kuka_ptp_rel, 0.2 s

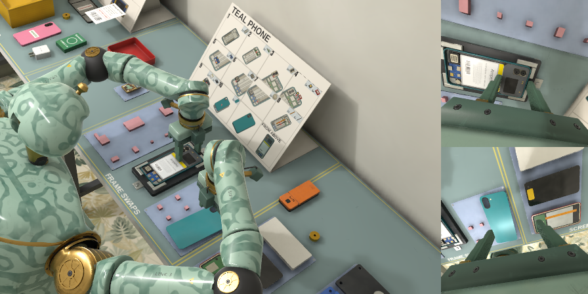R joints 150 54 -109 118 -101 111 -151, 480 -239 102, 0 0 -100, -8 -100 0, 87. L joints 119 10 -88 79 -122 117 -59, 585 6 34, 0 0 -100, 100 0 0, 53. Torso joints 116. Base. Camera -48 -757 1145, 48 48 -74, 78 -62 10

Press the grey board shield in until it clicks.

L: PTP_REL {A1 0.27, A2 -0.05, A3 0.06, A4 0.03, A5 0.14, A6 0.20, A7 -0.01}
